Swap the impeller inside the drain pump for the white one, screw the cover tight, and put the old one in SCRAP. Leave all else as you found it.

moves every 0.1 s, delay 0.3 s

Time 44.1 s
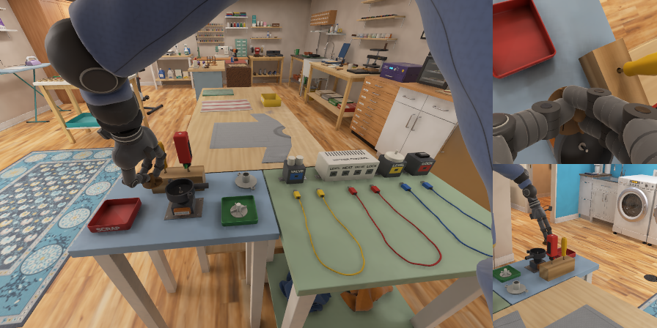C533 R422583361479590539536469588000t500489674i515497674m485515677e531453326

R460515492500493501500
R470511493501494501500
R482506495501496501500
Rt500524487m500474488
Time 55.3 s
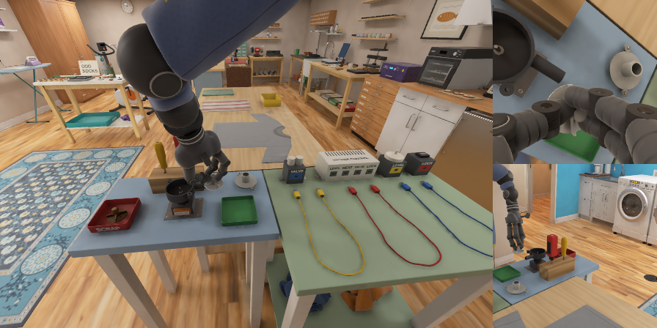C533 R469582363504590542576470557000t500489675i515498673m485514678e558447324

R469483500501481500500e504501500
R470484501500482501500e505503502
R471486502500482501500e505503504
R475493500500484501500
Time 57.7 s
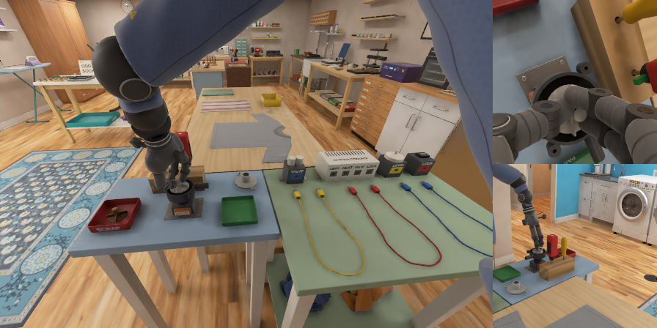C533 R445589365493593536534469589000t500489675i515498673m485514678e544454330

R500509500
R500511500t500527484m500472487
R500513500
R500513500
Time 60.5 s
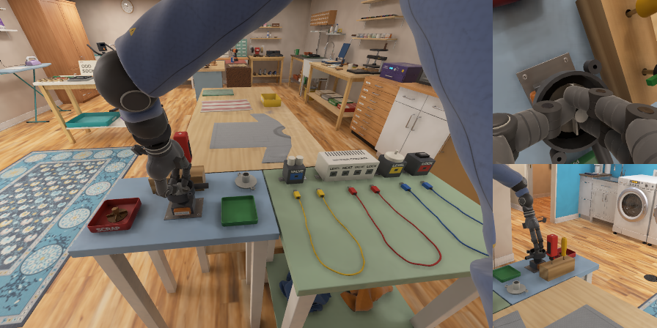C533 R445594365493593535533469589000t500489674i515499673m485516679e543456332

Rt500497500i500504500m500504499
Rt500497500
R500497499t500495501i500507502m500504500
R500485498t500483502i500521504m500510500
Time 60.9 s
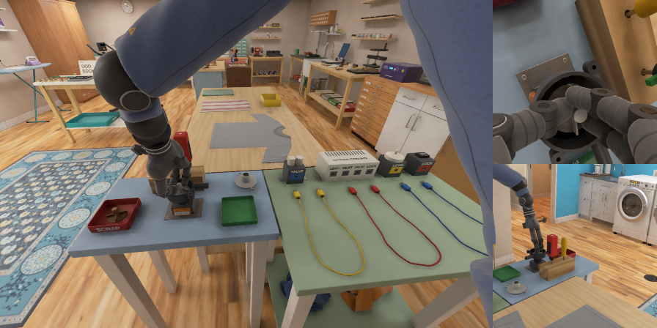C533 R445594365493593535534469589001t500486674i515501672m485519679e543456332

R500471499t500478502i500526504m500513500
R506464502500503502500t500486501i500522503m500510499
R514468507500508503500i500513501
R523486512500512505500i500506501e527498499
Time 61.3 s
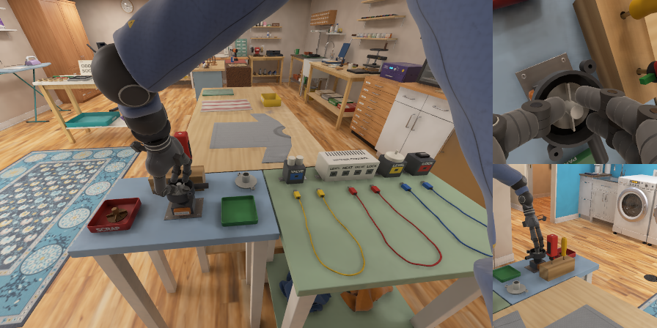C533 R445588365493593536533469589030t500471676i515519676m485528679e545453329

R528504515500515507500
R531513517500516507500
R532513516500516507500i500501500
R532512516501517507500
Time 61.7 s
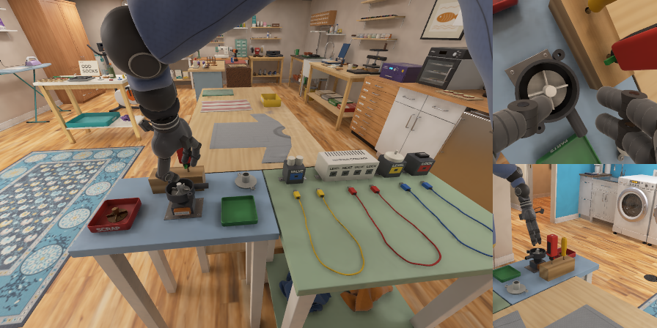C533 R454581370492593537550472582044t500465676i515532678m485533678e557452329

R532512515501517507500e530512509
R531511515501516507500e531512508
R531512516501516507500e532514508
R531512516500516507500e531516508
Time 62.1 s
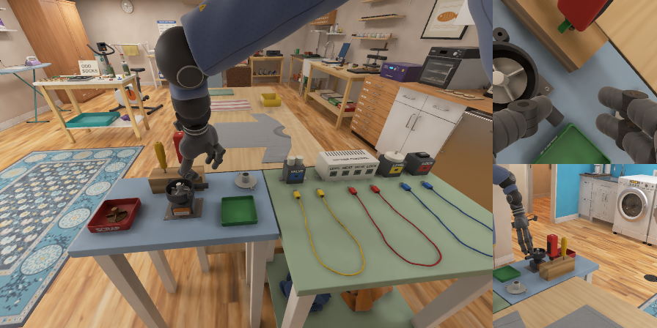C533 R468587377491592539571479567045t500465676i515533678m485533678e570457333

R531512516500517507500e531516507
R531511515501516507500e531516505
R531512515501516507500e530516505
R529511514501515507500e528516504
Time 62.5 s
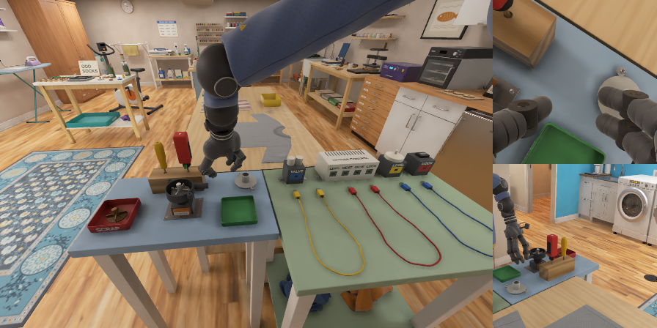C533 R482593385490591541587488547045t500465676i515533678m485533678e584463336

R525509513501514506500e525515503
R520507510500511504500e519512502
R514505507500507503500
R506501503501504502500
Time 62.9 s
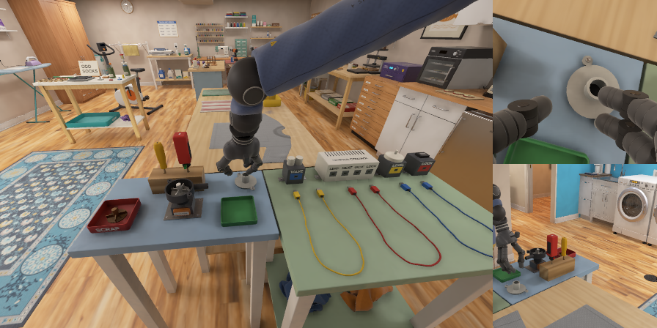C533 R495598391490589544596497526045t500465676i515533678m485533678e596469337

hold
hold
hold
R498507507500500499500
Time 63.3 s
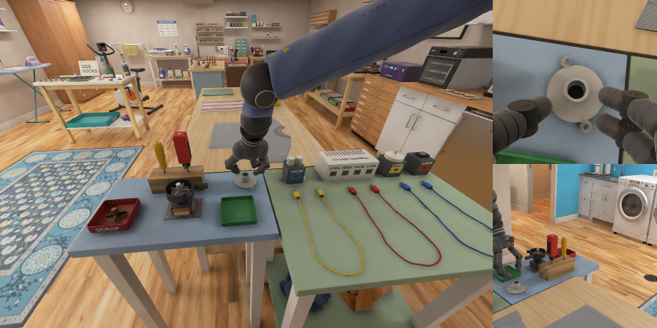C533 R499599393491589545598501519045t500465676i515533678m485533678e599471337

R496515513
R496519514
R497519510
R498515504
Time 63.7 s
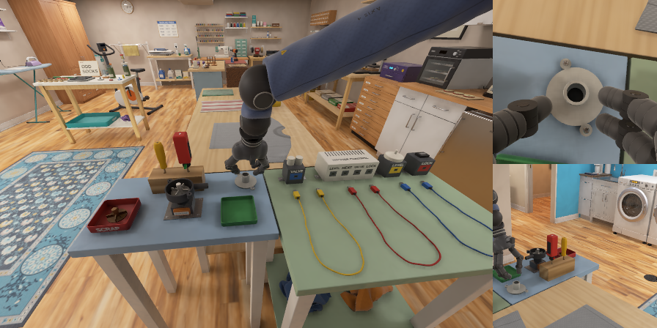C533 R498603397491589545598500519045t500465676i515533678m485533678e597474340

R499512499e497508506
R499506499
hold
hold
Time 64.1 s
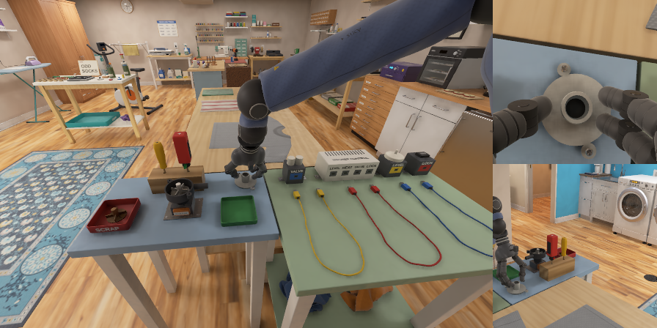C533 R497610399492589545598500519045t500465676i515533678m485533678e595478343

hold
R499498499500499500500t500504500i500495500m500496500
hold
Rt500504500m500496500
R500499499t500504500i500495500m500496500
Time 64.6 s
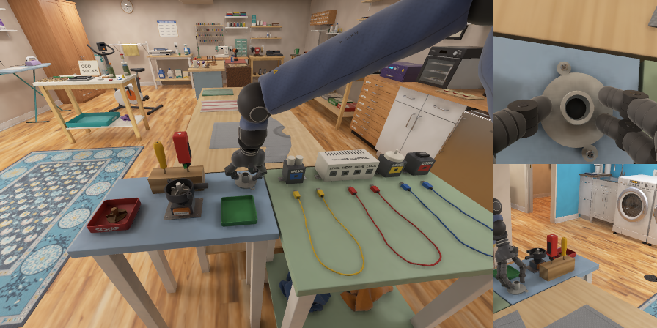C533 R497611399491589545598500520043t500466676i515532678m485533678e596478344

Rt500504500i500495500m500496500
Rt500504500m500496500
Rt500504500i500495500m500496500
Rt500504500i500495500m500496500
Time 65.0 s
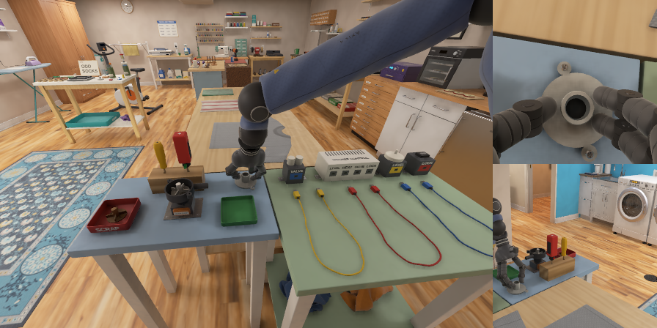C533 R498611399491589545598500520032t500472676i515526678m485527678e596479344

Rt500504500i500499500m500496500
Rt500499500i500501500m500496500
Rt500498500m500496500
Rt500502499i500497499m500499499
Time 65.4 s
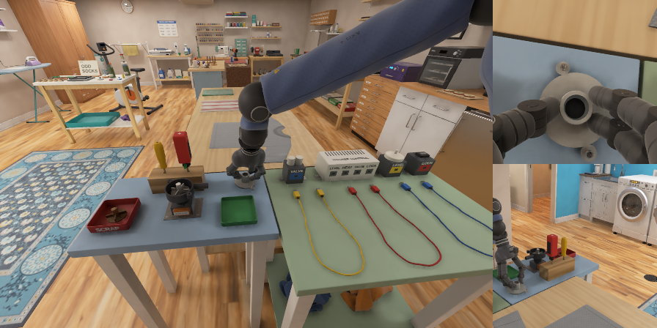C533 R498611399491589545598500520025t500475676i515523678m485523678e596479344

Rt500508498i500493498m500497499
Rt500509498
Rt500506499i500495499
Rt500506498i500494498m500496499
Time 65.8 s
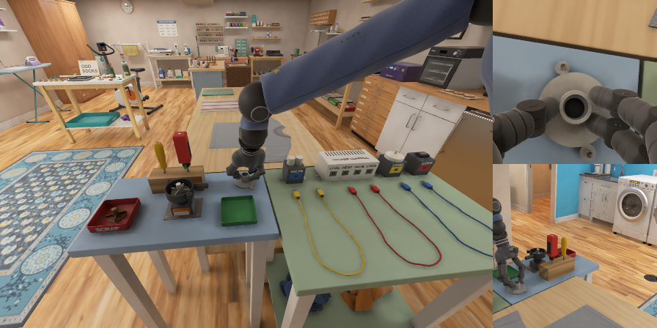C533 R498611399491589545598500520024t500475676i515522678m485521678e596479344

Rt500508498i500493498m500495499
hold
Rm500495498
Rt500508497i500492498m500494498
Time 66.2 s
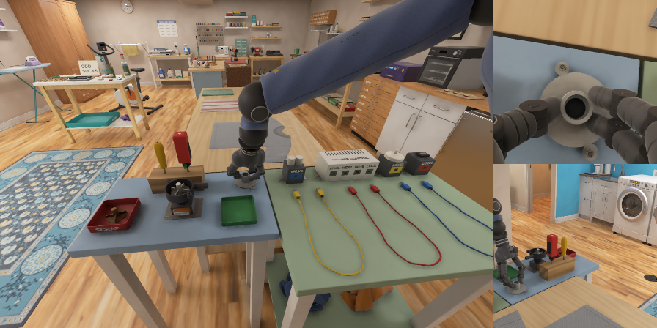C533 R498611399491589545598500520023t500476676i515522678m485521678e596479344

R499490499
R499475499t500509497
R495463496i500491497
R489457492500498500500m500494498e500478484
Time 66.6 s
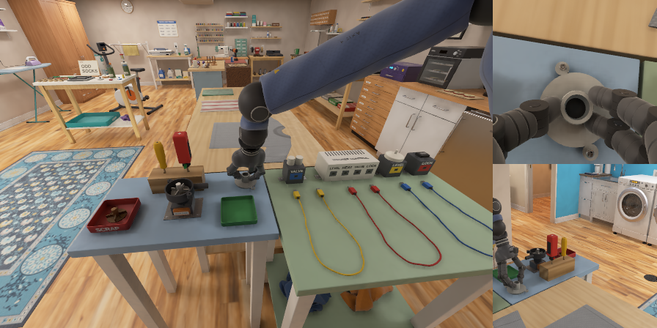C533 R498609399491589545598500520022t500477676i515522678m485521678e596478343

R479463485500496499500t500510497i500490497m500493498
R467474478500494499500
R459482473499493499500
R457483472499492500500t500511496e476488498
